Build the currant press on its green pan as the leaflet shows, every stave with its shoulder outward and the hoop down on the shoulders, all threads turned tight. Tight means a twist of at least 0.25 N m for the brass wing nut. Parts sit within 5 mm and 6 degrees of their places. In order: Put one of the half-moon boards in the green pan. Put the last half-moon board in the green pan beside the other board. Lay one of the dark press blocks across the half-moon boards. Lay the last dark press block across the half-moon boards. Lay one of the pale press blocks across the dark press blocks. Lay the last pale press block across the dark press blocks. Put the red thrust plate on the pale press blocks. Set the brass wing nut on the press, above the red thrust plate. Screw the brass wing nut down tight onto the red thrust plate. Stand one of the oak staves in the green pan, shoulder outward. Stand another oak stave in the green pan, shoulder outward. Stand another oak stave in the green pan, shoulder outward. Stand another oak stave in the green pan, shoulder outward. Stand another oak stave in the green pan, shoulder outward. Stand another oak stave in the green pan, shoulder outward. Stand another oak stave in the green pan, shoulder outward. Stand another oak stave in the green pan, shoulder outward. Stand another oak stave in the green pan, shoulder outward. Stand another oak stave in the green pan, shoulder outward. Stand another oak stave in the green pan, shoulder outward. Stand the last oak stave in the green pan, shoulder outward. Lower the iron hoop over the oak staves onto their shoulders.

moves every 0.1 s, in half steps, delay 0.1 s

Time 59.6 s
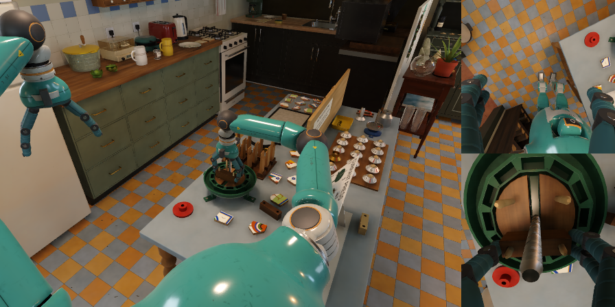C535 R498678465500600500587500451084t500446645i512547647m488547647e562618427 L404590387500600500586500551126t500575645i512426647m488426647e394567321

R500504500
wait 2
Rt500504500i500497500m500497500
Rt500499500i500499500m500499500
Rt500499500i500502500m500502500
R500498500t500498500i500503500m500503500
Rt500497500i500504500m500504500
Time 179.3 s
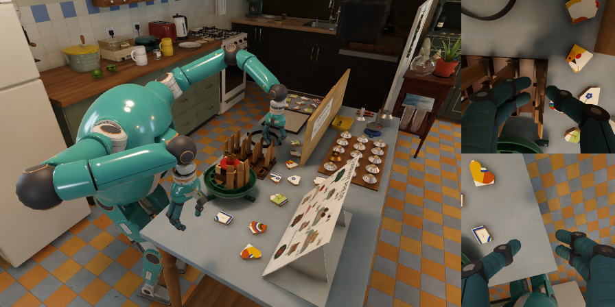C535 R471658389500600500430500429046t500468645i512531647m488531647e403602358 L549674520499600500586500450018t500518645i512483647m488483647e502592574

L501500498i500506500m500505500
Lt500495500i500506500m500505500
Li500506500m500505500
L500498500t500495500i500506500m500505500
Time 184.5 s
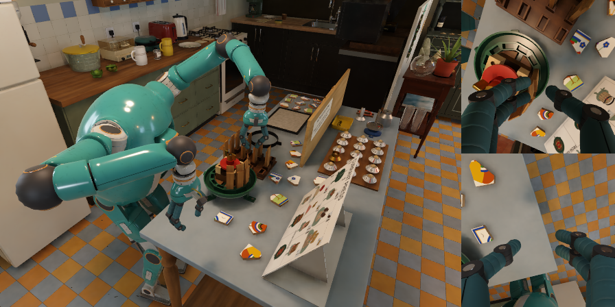C535 R471658389500600500430500429046t500468645i512531647m488531647e403602358 L522651478494600500599506491019t500518646i512482647m488483647e497576546

L560526588499538496500
L560530588499538496500
L559528584499536496500
L545536567501528496500
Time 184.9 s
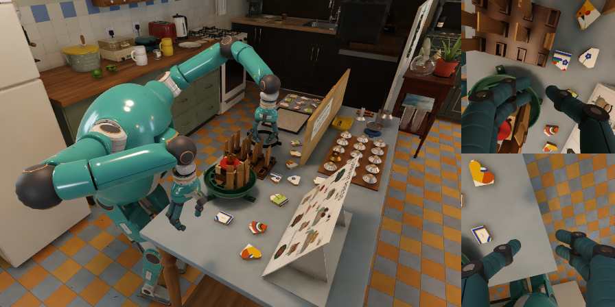C535 R471658389500600500430500429046t500468645i512531647m488531647e403602358 L536656497497600499593503464019t500518646i512482647m488483647e500581560

L530548546501520498500
L516560523501512498500
L506564508e509520496
L500550500
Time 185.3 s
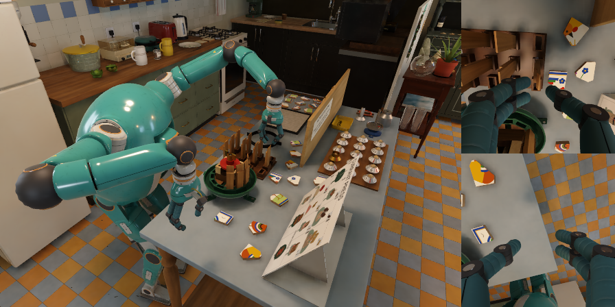C535 R471658389500600500430500429046t500468645i512531647m488531647e403602358 L543667508499600500586501450019t500518646i512482647m488483647e502588567

L499530498
L499514498
L500506500
hold
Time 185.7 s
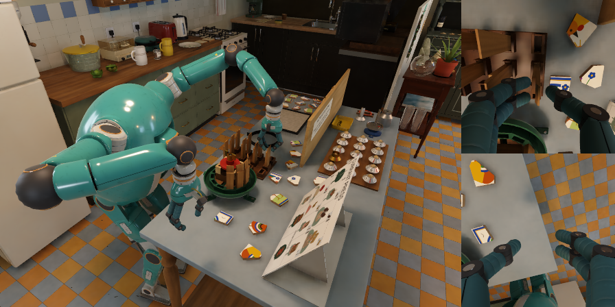C535 R471657389500600500430500429046t500468645i512531647m488531647e403602358 L543674507499600500586501449019t500518646i512482647m488483647e503590565

hold
L500500500t500495500i500504500m500504500
L500500500498500499500i500505500m500505500
Lt500494500i500505500m500505500
Lt500494500i500505500m500505500
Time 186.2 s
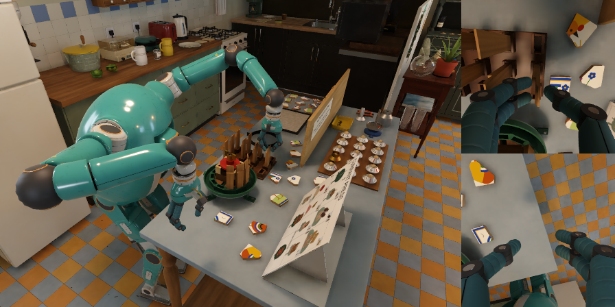C535 R471658389500600500430500429046t500468645i512531647m488531647e403602358 L543675507499600499586500449013t500515646i512485647m488485647e503590566

L500500500t500494500i500505500m500505500
Lt500494500i500505500m500505500
L500490500t500499500i500503500m500501500
L500476500t500490495i500507497m500507497
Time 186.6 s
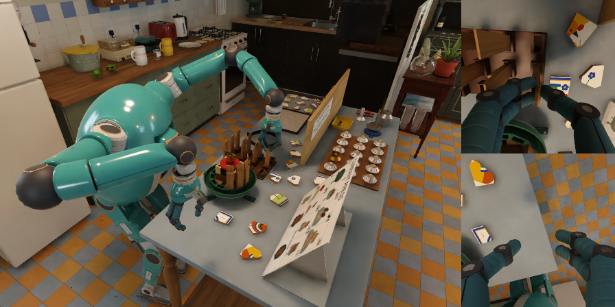C535 R471658389500600500430500429046t500468645i512531647m488531647e403602358 L543674507499600499586500449003t500510646i512489647m488490647e503590566

L500456500t500481490i500514493m500514493
L497442497500506500500t500475485i500520490m500520490
L487444488501524498500i500519490
L479458479501544498500i500520490
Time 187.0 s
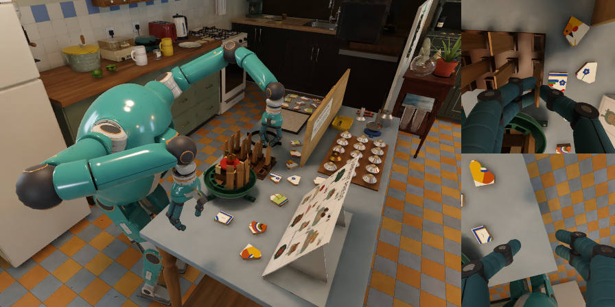C535 R471658389500600500430500429046t500468645i512531647m488531647e403602358 L543664507500600499584500446000t500508645i512491647m488491646e501586567

L469462470502564499500
L463460462502580499500m500520490
L460462459502588499500e497486482
L458466459502588499500e495484482
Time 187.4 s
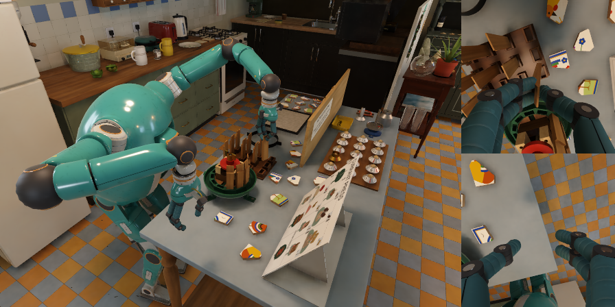C535 R471658389500600500430500429046t500468645i512531647m488531647e403602358 L537657501501600500554499416000t500508645i512491647m488491646e500584566

L458474457504588499500e498490477
L458482457504590499500e503498476
L458492457504590501500e505502476
L458500459504590501500e507506477
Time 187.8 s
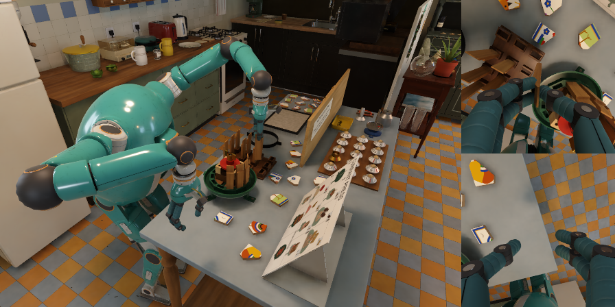C535 R471658389500600500430500429046t500468645i512531647m488531647e403602358 L526650491503600501481502402000t500508645i512491647m488491646e500582560

L460508459504588499500e508508473
L461510462504584499500e508510471
L468508466504570501500e505506476
L476510474502552501500e504506478
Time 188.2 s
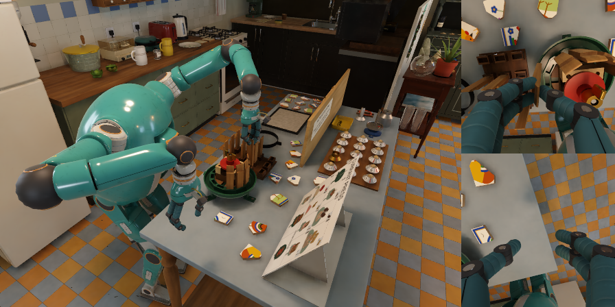C535 R471657389500600500430500429046t500468645i512531647m488531647e403602358 L519652483504600502431505428000t500508645i512491647m488491646e502583555

L485510485502532501500e506510487
L493510494500516500500e505508491
L499508498
hold
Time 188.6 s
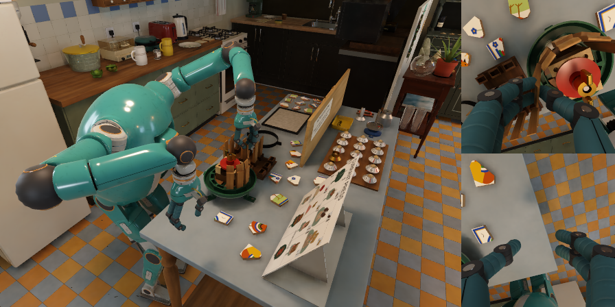C535 R471657389500600500430500429046t500468645i512531647m488531647e403602358 L515654479505600502414505450000t500508645i512491647m488491646e503585552

hold
hold
L498508499502500501500
L499516498
L499518498502498501500
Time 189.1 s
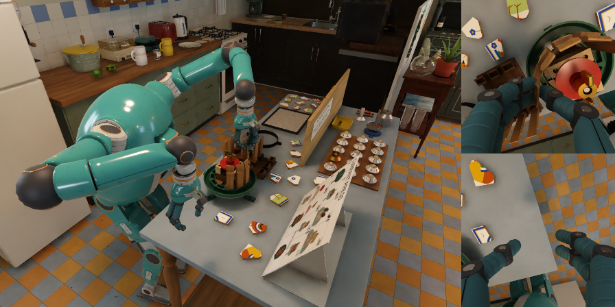C535 R471658389500600500430500429046t500468645i512531647m488531647e403602358 L514656479504600503413505450000t500508645i512491647m488491646e503586551

L500516500
L500510500
hold
hold
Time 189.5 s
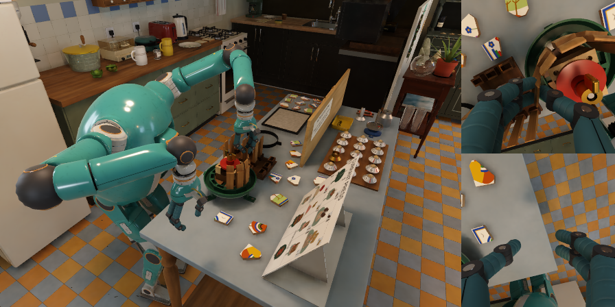C535 R471658389500600500430500429046t500468645i512531647m488531647e403602358 L515658479504600504414505449000t500508645i512491647m488491646e504587551

L500506500
L500514500
L500518500
L500516500
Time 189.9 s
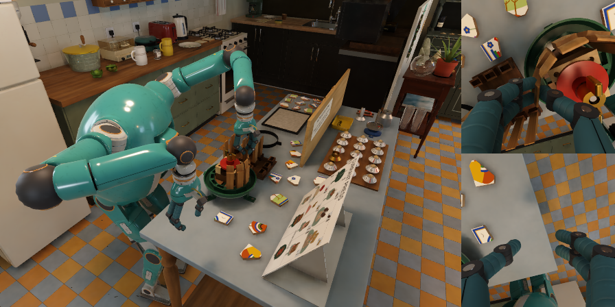C535 R471658389500600500430500429046t500468645i512531647m488531647e403602358 L515660479504600503414505449000t500508645i512491647m488491646e504587550

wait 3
Lt500488495i500510496m500511496
Lt500501500i500501500m500501500
Lt500501500i500499500m500499500
L500500500t500502500i500497500m500497500
Lt500503499i500496499m500496499
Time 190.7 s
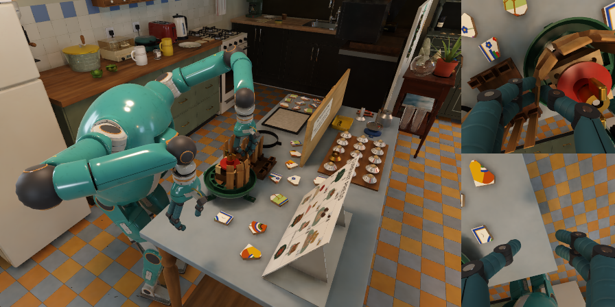C535 R471658389500600500430500429046t500468645i512531647m488531647e403602358 L514662479504600503414505449003t500510646i512490647m488490647e504588550

L500498500t500508499i500493499m500492499
L500488500t500508500i500494500m500494500
L500474500i500496500m500497500
L499450502500502500500
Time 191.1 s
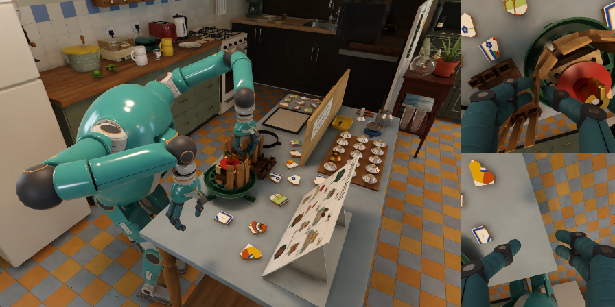C535 R471658389500600500430500429046t500468645i512531647m488531647e403602358 L515661479504600503414505449016t500516645i512484646m488483646e504588550

L501432504500506500500
L510442524501520502500
L520470547501538504500e495496546
L531504573501558504500e501516571
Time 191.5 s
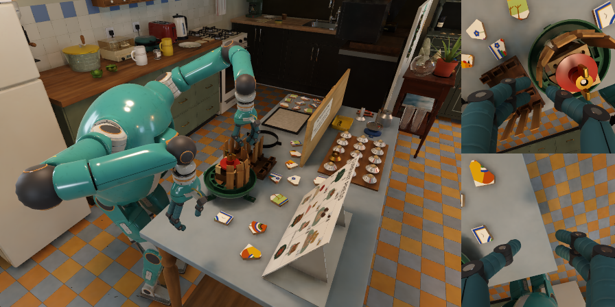C535 R471657389500600500430500429046t500468645i512531647m488531647e403602358 L515649481504600503411505456019t500519645i512482646m488483646e502584553

L539530590501574504500e502534586
L544544602500584506500e500544594
L543544604498588506500e493544591
L538546592499578504500e489536576
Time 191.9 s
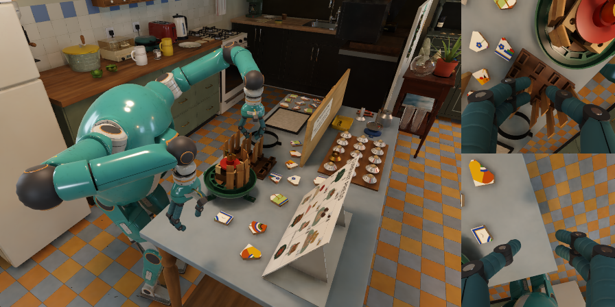C535 R471658389500600500430500429046t500468645i512531647m488531647e403602358 L523653500501600502400501506019t500519645i512482646m488483646e502590571

L530558571501562504500
L518564540499536502500
L506572514500514500500
L501560502
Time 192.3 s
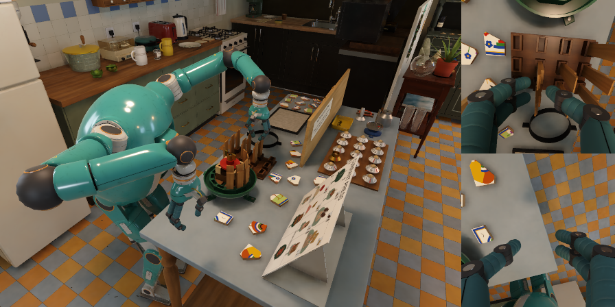C535 R471657389500600500430500429046t500468645i512531647m488531647e403602358 L530667515499600500413499549019t500519645i512482646m488483646e501600584

L501538498
L498516499
L498506499
L500500500
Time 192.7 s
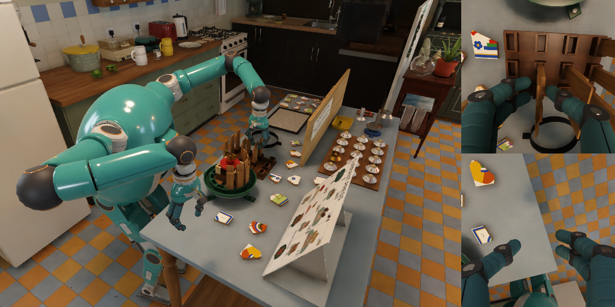C535 R471658389500600500430500429046t500468645i512531647m488531647e403602358 L530674515499600500414499550019t500519645i512482646m488483646e502602583

hold
Lt500496500i500503500m500503500
Lt500495500i500504500m500504500
L498500499498500499500t500495500i500504500
Lt500495500i500504500m500504500
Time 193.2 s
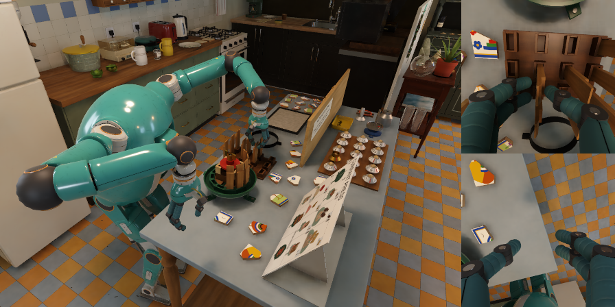C535 R471658389500600500430500429046t500468645i512531647m488531647e403602358 L530674515499600500413499550014t500516645i512484646m488485646e502602583

L498500499t500495500i500504500m500504500
Lt500495500i500504500m500504500
L500498500t500495500i500504500m500504500
L500490500t500501500i500505500m500504500
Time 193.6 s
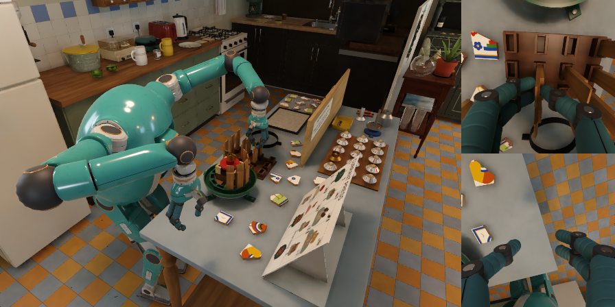C535 R471658389500600500430500429046t500468645i512531647m488531647e403602358 L529675515500600499413500550005t500510646i512489646m488489646e502603584

L500476500t500492496i500506498m500506498
L500458500t500482490i500512494m500512494
L495444496500502500500t500474485i500517491m500517491e492474498
L480442484500508500500t500476486e491466493
